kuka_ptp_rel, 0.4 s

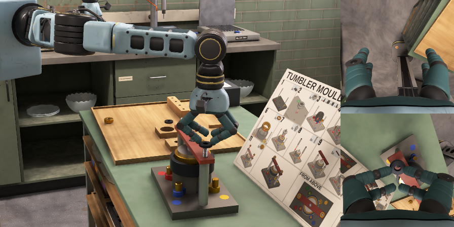R joints 73 112 -81 61 -81 87 8, 168 -757 161, 0 0 -100, -51 86 0, 18, tips 19 -16 109, 19 18 110, -19 10 106, -19 -10 106. L joints 100 36 -84 101 -79 100 -24, 453 114 247, 0 0 -100, 0 -100 0, 112, tips 19 66 131, 19 -66 131, -19 -66 131, -19 66 131. Torso joints 776. Base. Camera -579 -1435 576, 64 69 -32, 73 -68 1

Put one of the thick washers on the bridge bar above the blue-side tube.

R: PTP_REL {A1 0.11, A2 0.05, A3 -1.56, A4 0.23, A5 0.69, A6 -1.30, A7 -0.03}
R: GRIP(3.6)
